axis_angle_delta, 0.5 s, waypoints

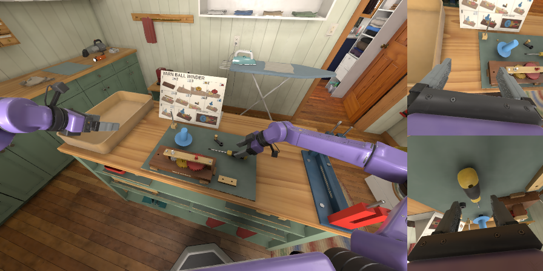R 522 -224 67, 25 56 -79, -91 41 0, 62. L 551 312 267, 64 -38 -67, -53 -85 -1, 94. Base. Head -6 46. Camera 130 -8 594, 69 -8 -72, -11 -99 0

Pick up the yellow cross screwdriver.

right position: -0.1 -0.5 -3.5; rotation: -0.05 -0.25 0.97 0.8
left position: 0.0 0.0 0.0
base: 0.0 0.0 0.0
